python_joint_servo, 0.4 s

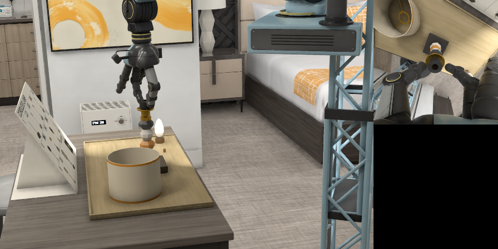R joints -48 42 -31 129 -122 -24 -173, 515 171 245, 0 0 -100, 78 -63 0, 45, tips 0 -35 176, 30 122 159, 0 33 178, -30 125 157. Torso joints 769. Camera -218 1822 683, 33 -90 -28, -94 -33 -3
arm.servo_j([-0.830, 0.737, -0.541, 2.253, -2.129, -0.417, -3.021])
arm.gripper.move(0.045)
arm.move_thumb(0.000, -0.035, 0.176)
arm.move_index(0.030, 0.122, 0.159)
arm.move_middle(0.000, 0.033, 0.178)
arm.move_ring(-0.030, 0.125, 0.157)
torso.move(0.769)

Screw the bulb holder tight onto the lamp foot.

arm.servo_j([-0.811, 0.734, -0.516, 2.248, -2.153, -0.404, -2.996])
arm.gripper.move(0.037)
arm.move_thumb(0.000, -0.030, 0.176)
arm.move_index(0.030, 0.125, 0.157)
arm.move_middle(0.000, 0.028, 0.178)
